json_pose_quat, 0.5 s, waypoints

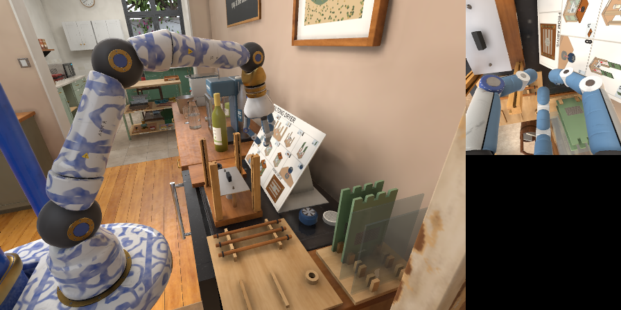R 568 183 246, 16 3 -99, 83 -55 11, 19, tips 0 -18 146, 15 8 146, -15 9 146. Base. Camera 303 -470 539, 21 87 -44, 96 -27 -6
{"arm": {"position": [0.568, 0.183, 0.246], "rotation": [0.023, 0.877, 0.473, 0.078], "gripper": 0.019, "thumb": [0.000, -0.018, 0.146], "index": [0.015, 0.008, 0.146], "middle": [-0.015, 0.009, 0.146]}, "base": [0.000, 0.000, 0.000]}

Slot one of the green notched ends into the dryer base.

{"arm": {"position": [0.650, 0.038, 0.267], "rotation": [0.081, 0.961, 0.207, 0.164], "gripper": 0.020, "index": [0.016, 0.009, 0.146], "middle": [-0.016, 0.009, 0.146]}}
